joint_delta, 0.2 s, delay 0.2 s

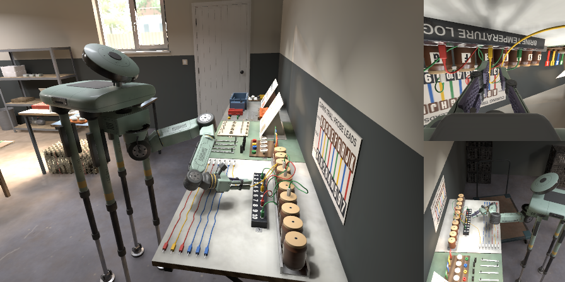R joints -49 105 106 127 -30 -113 58, 762 104 908, 66 71 -25, -74 68 -1, 20. Torso joints 602. Base. Camera 1137 -780 1501, -49 79 -38, 86 51 -3

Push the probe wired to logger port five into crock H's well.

R392529351504285532550500 B500500500
